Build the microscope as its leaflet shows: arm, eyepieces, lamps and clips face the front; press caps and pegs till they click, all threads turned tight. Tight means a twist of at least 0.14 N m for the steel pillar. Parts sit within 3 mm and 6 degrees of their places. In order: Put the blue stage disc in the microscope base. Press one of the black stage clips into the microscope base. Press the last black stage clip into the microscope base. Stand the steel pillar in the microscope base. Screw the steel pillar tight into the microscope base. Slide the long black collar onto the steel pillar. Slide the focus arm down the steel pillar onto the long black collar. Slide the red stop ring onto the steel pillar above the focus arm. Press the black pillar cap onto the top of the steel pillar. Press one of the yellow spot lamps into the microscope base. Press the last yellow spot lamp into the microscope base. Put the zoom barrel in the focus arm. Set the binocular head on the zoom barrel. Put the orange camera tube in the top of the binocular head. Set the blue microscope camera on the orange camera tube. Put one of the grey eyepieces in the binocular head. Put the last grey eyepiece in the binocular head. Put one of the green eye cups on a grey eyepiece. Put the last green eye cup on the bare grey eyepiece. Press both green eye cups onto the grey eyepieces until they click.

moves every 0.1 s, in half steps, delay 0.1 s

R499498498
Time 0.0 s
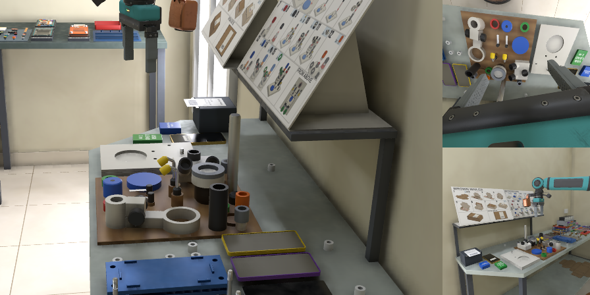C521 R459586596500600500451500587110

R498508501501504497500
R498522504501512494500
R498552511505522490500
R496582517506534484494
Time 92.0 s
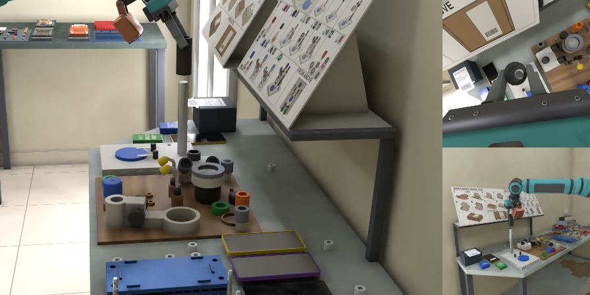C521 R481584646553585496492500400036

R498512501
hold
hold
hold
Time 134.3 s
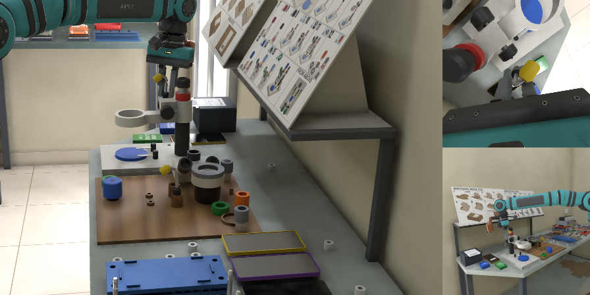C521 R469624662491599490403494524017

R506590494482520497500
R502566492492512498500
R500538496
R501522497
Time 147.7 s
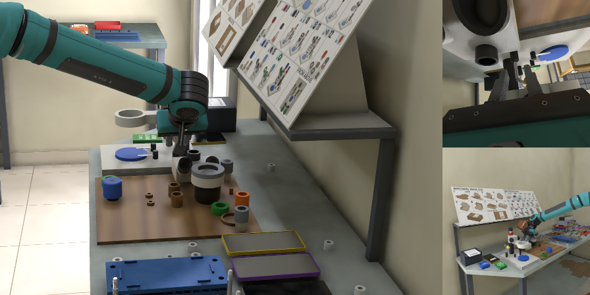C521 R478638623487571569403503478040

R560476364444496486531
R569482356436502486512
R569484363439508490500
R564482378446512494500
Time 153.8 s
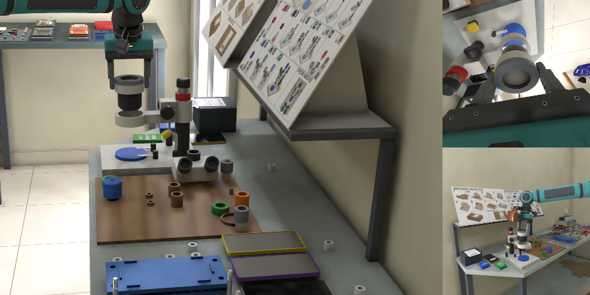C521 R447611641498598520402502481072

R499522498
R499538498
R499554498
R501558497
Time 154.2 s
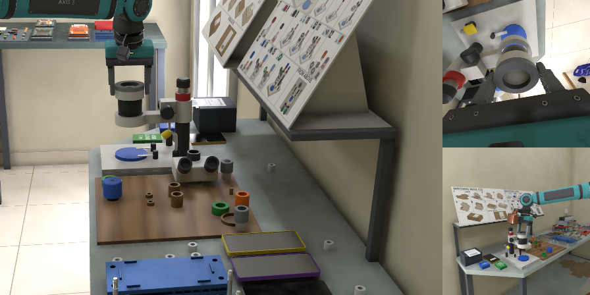C521 R448615641497598521402501481072

R501550497
R500530496
hold
hold
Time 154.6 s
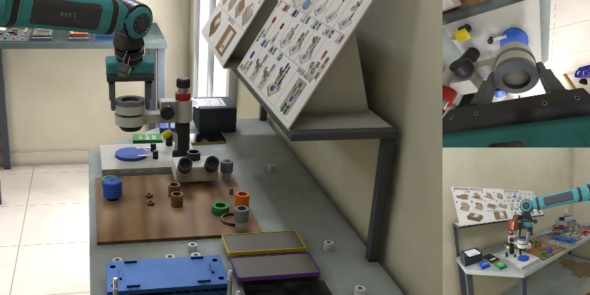C521 R448625641497598520402501481072

hold
R499498498502500499511
hold
hold
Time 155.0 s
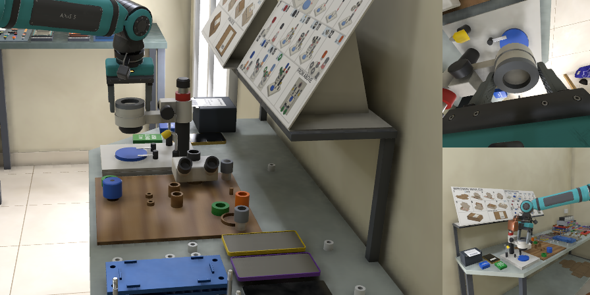C521 R448625641498598521402501481083

hold
R499496498
R500478493
R501460490
R500448486
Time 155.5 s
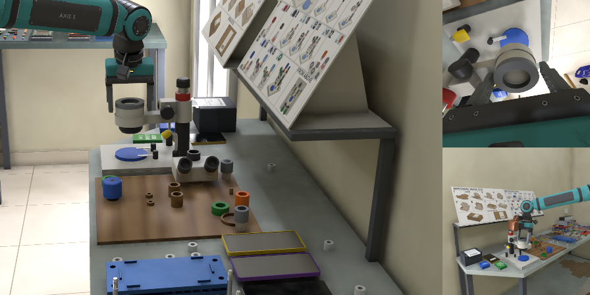C521 R448625641498598521402502481083

R502446484501502502500
R515456476501506502500
R534470464502510503505
R563484443504516502500
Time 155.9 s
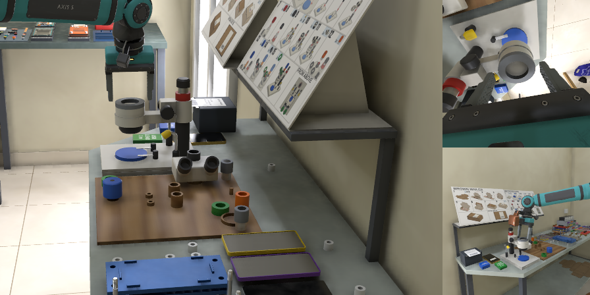C521 R448617639498598522402501482083

R589496424507520503519
R606512410506518501500
R613528406503512498503
R613548406497502499500
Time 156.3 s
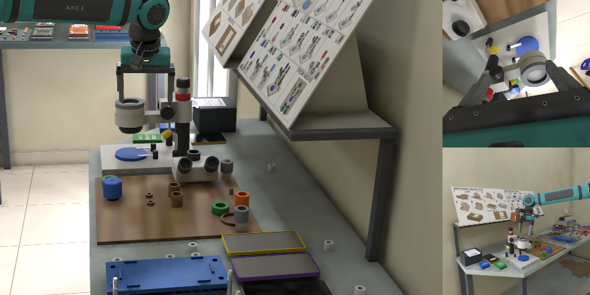C521 R461616629498597525400500492103

R610562408493494500500
R603576412488486500500
R593584419484482498500
R574584433486480497500
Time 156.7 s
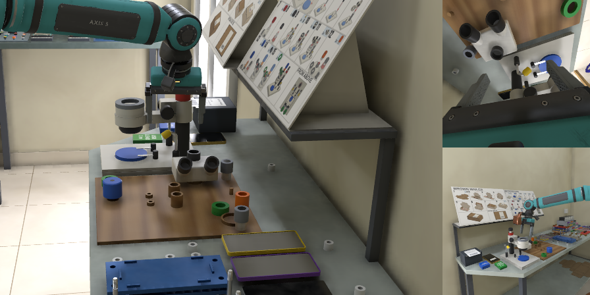C521 R479625614498597523400500491106

R555576448489482498500
R531564471492488498500
R515550486
R505530497
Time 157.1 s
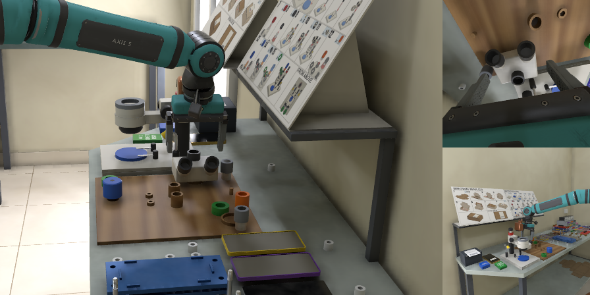C521 R490638605497599516402500481106

hold
hold
hold
hold
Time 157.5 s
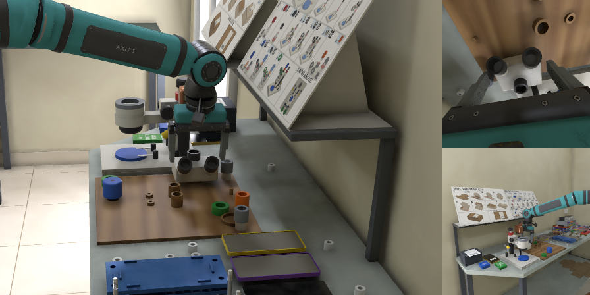C521 R490642605497599515402500480106

R497498499
hold
R497498502
R497498502
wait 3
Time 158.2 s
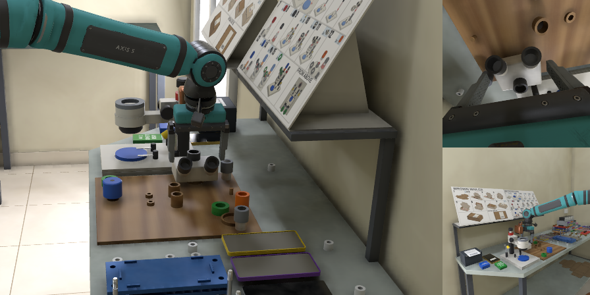C521 R490642605497599515402500480106

R498518501
R496538505499500498500
R497552507
R497548507
R498532504
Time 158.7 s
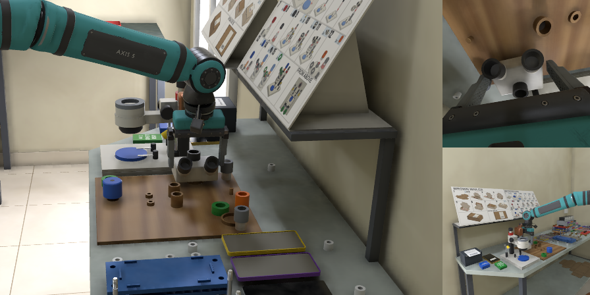C521 R490647606497599514402500480106

R498516501
hold
R499500498500500500484
hold
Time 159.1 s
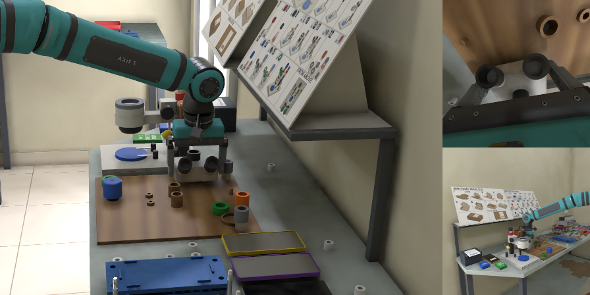C521 R490651606497599514402500480106

hold
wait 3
R497480499
R497462499500502500500
R486440497501508502500
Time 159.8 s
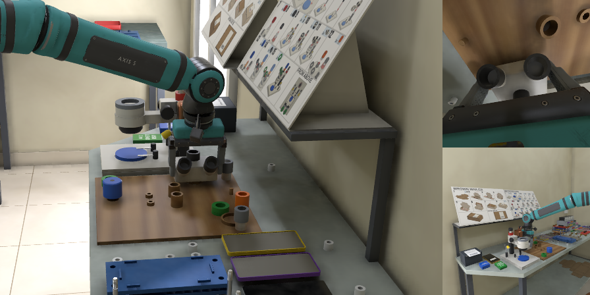C521 R490651606497599514402500480100

R473424496499516503500
R450402499495534508500
R430384509492552510500
R413374527490570511500
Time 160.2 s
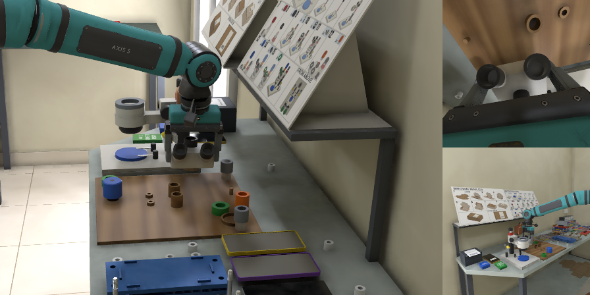C521 R486641606497599513401498488100

R402376544493584507500
R400384559496596500500
R400392567500604493500
R401408578504606488500
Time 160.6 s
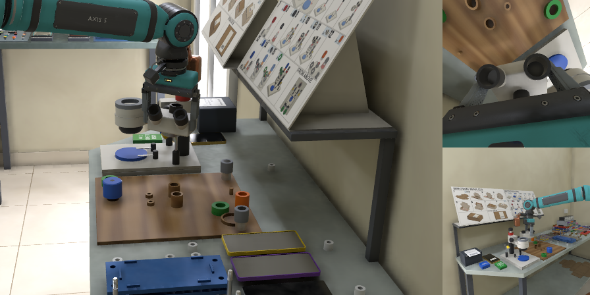C521 R472622612497600509405494532100

R400422586505606485500
R403442593504602488500
R406456598502598489500
R418472591502586492500
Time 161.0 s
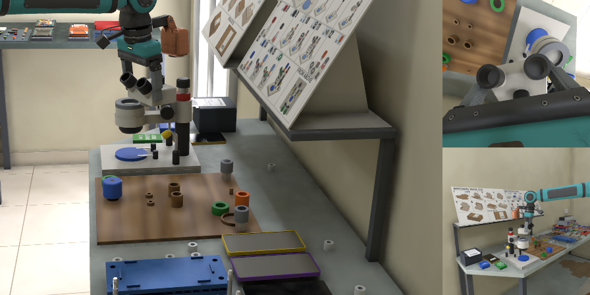C521 R456609625510599508439500579100

R433486577501568494500
R455500553501546497500
R475510528502526499500
R490514511
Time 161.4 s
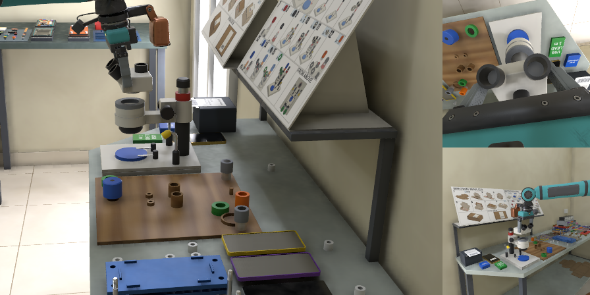C521 R444606639516599503477501597100

R496512500
R497506499
hold
hold
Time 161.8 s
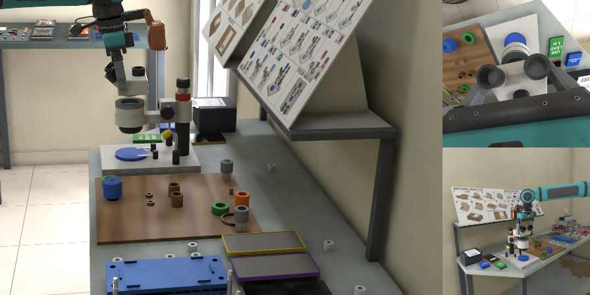C521 R443609640516599502482501598100

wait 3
R500494496
R501494494
hold
hold
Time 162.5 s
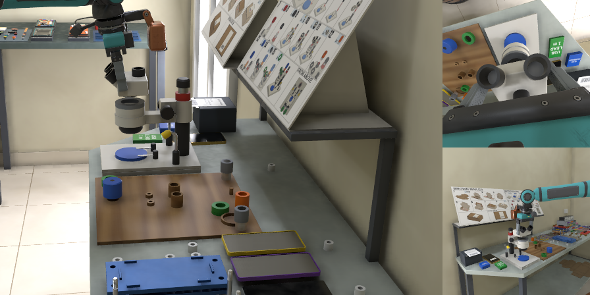C521 R443609640516599502482501598100

hold
R500504496
R498512494
R498518494
R500520496
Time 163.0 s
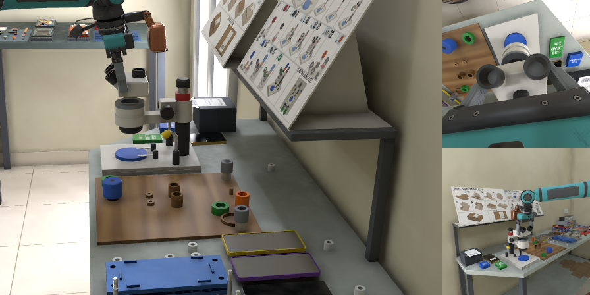C521 R443610640516599502482501598100

R501520497
R501520497
R498514497
R498506497
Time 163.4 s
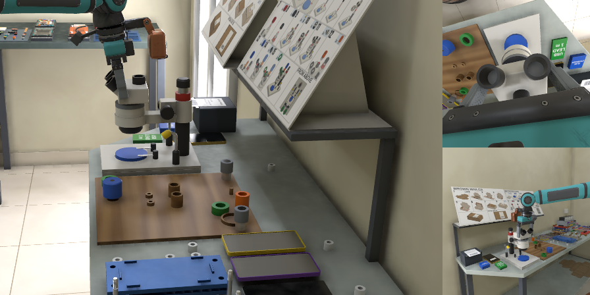C521 R444614640516599502482500598100

hold
hold
R501498497500500500510
R501498497500500500507
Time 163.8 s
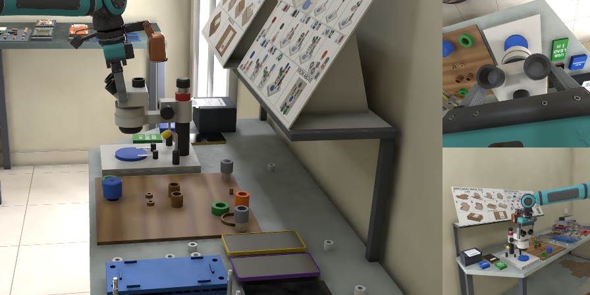C521 R443615640516599502482500598100

hold
R499500498
R499496498
R496478498
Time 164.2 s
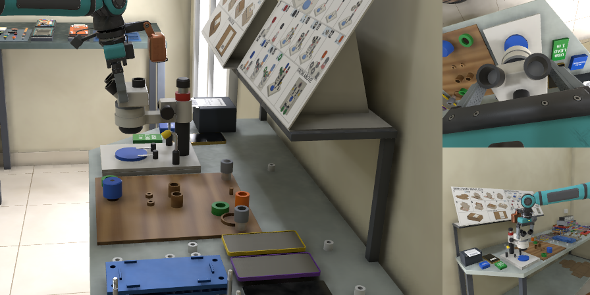C521 R443616640516599502482501598107

R493460497
R495452496503502501500
R503456493506504498497
R530460488519514493500
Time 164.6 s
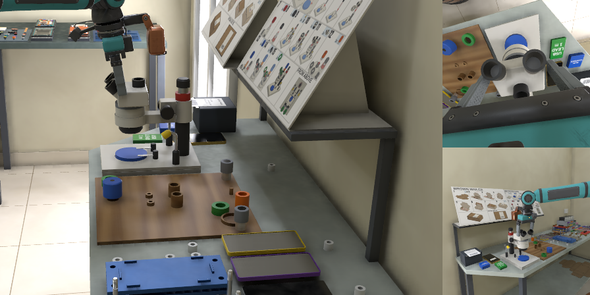C521 R443610640516599503482500598107

R559462477534526486494
R592466455548536474500
R613472432552538466485
R619490407544530462500
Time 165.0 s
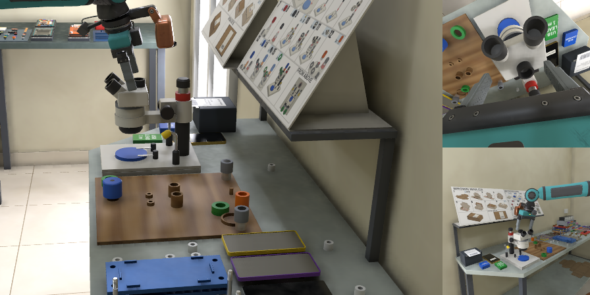C521 R453605636526595518496483598087

R611508388530518462481
R592532374503500467500
R576548363478486474485
R570558357455476482500
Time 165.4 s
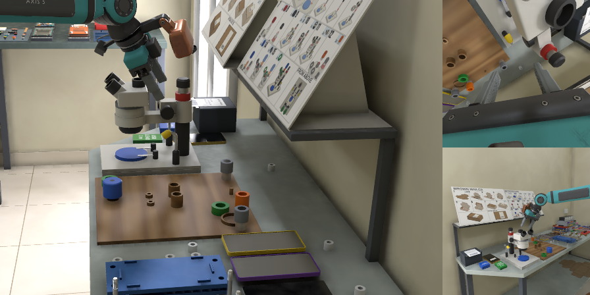C521 R470607618545585528499470595053

R568558354444474486494
R573552355449478488500
R578548359461484487500
R584548365477492486500
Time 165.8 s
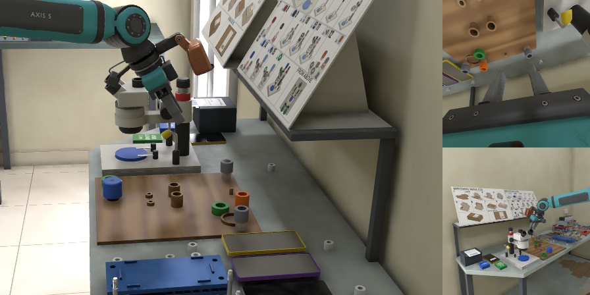C521 R482616596549586511484496599042

R586554371491496487500
R586568383501498487500
R586580397507500488500
R580588425506500491500
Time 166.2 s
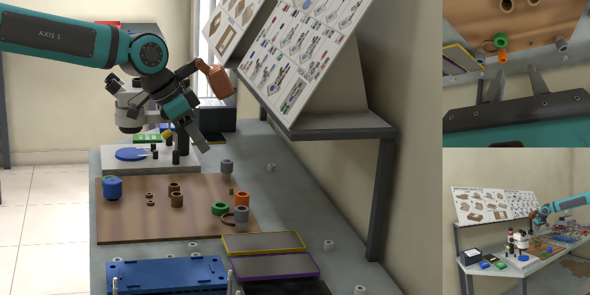C521 R496626576555583509481502598042

R572588449506502494500
R556574473
R540556488501500497500
R522530498
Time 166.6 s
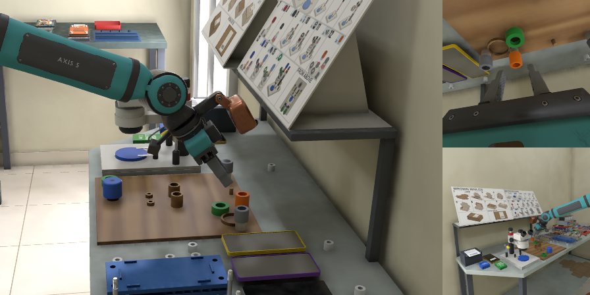C521 R508639568557581511482499598042

R510514501
hold
hold
hold
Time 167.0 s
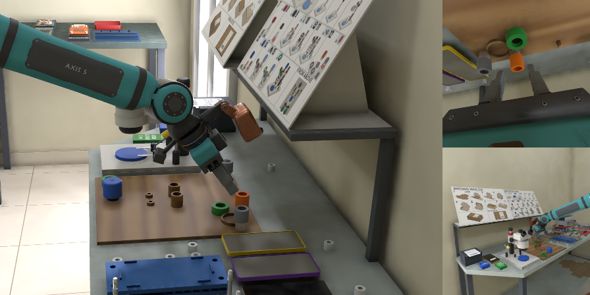C521 R510642568558581511482500598042

hold
hold
hold
R497496502
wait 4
R514518503
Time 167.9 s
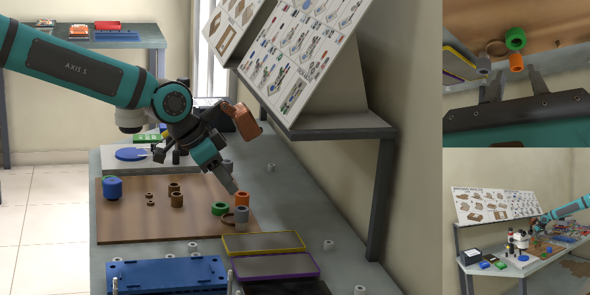C521 R510642568558581511482500598042

R528538506
R538552507
R535550506
R524534504
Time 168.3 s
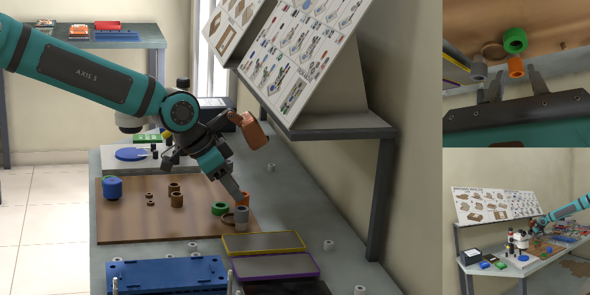C521 R514648569558581511482500598042

hold
hold
R500498500500502500477
hold
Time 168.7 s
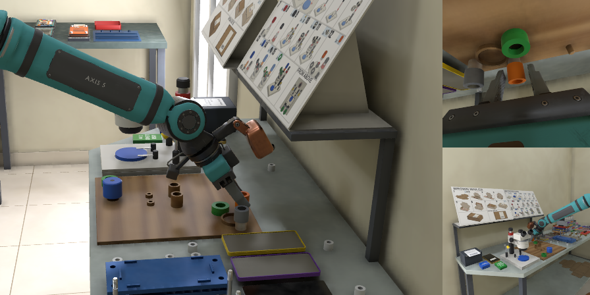C521 R516652570558581511482500598042

hold
hold
R497498499
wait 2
R493480500
R483462504501498497500
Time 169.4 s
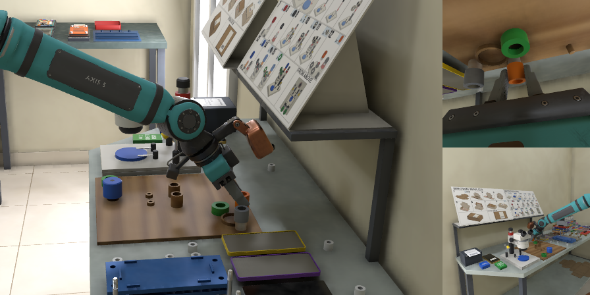C521 R517652570558581510483500598029

R462434515503496493500
R438416533505494490500
R417404556507494488500
R406400575509494487500
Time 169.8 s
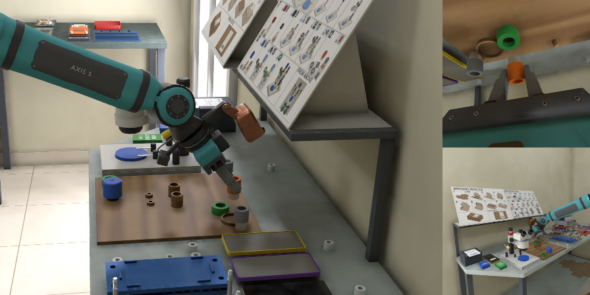C521 R510642573560579513481499598029

R402402592507494488500
R404406602506496491500
R404410609505500497500
R405414611502504503500
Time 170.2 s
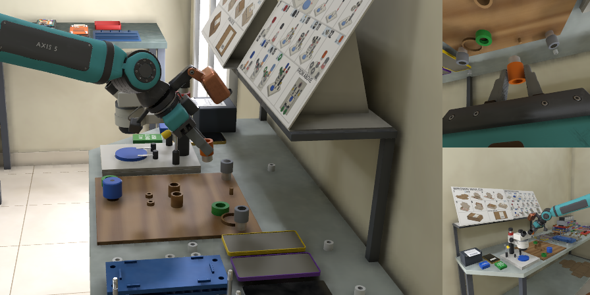C521 R495626587565574517478497597029

R402418611498506508500
R401424612495506510500
R401426616494504509500
R405424618494502506500
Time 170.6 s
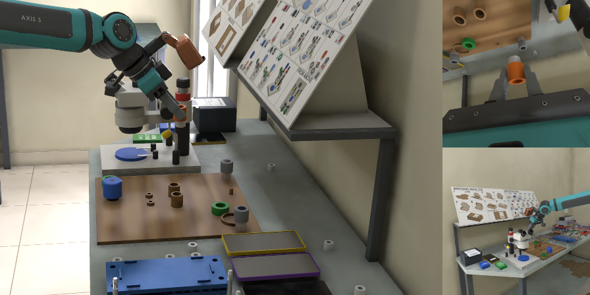C521 R479613605563577514481497598029

R409424621496500505500
R413424623
R419430621498500504500
R426434614
